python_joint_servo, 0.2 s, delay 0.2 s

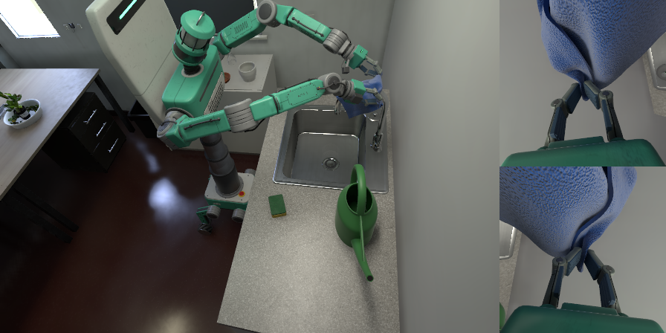R joints 117 8 58 57 -92 -33 -44, 817 -73 353, 83 23 -51, 48 15 86, 6. L joints 122 6 44 57 -73 -24 -51, 819 86 353, 82 -25 -51, -49 16 -86, 6. Torso joints 390. Base. Camera 687 -1046 1217, -26 56 -79, 96 22 -17
right.servo_j([2.043, 0.146, 1.016, 0.993, -1.605, -0.571, -0.769])
right.gripper.move(0.006)
left.servo_j([2.137, 0.099, 0.766, 0.994, -1.278, -0.419, -0.893])
left.gripper.move(0.006)
torso.move(0.390)
base.move(0.000, 0.000, 0.000)

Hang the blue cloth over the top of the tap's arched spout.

right.servo_j([2.003, 0.148, 1.011, 1.008, -1.665, -0.524, -0.727])
right.gripper.move(0.007)
left.servo_j([2.114, 0.083, 0.717, 1.015, -1.315, -0.341, -0.837])
left.gripper.move(0.005)
